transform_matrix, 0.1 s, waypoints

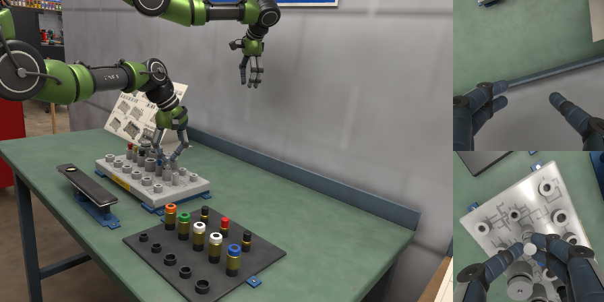R 466 103 109, -6 -1 -100, -99 -13 6, 7, tips 0 -14 145, 12 11 146, -12 10 146. L 744 302 312, 0 0 -100, -17 99 0, 53, tips 0 36 146, 12 -34 147, -12 -34 147. Base. Camera 400 -798 440, 24 92 -32, 97 -23 9
right matrix: 0.127 -0.990 -0.059 0.466 -0.992 -0.126 -0.014 0.103 0.006 0.060 -0.998 0.109; gripper: 0.007; thumb: 0.000 -0.014 0.145; index: 0.012 0.011 0.146; middle: -0.012 0.010 0.146
left matrix: -0.986 -0.170 0.000 0.744 -0.170 0.986 -0.005 0.302 0.000 -0.005 -1.000 0.312; gripper: 0.053; thumb: 0.000 0.036 0.146; index: 0.012 -0.034 0.147; middle: -0.012 -0.034 0.147
base: 0.000 0.000 0.000

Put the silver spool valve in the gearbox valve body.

right matrix: 0.118 -0.991 -0.065 0.465 -0.993 -0.118 -0.008 0.103 0.000 0.065 -0.998 0.095; gripper: 0.000; thumb: 0.000 -0.006 0.141; index: 0.012 0.004 0.143; middle: -0.012 0.004 0.144
left matrix: -0.986 -0.168 0.000 0.744 -0.168 0.986 -0.004 0.302 0.000 -0.004 -1.000 0.312; gripper: 0.054; thumb: 0.000 0.037 0.146; middle: -0.012 -0.035 0.147
base: 0.000 0.001 -0.001
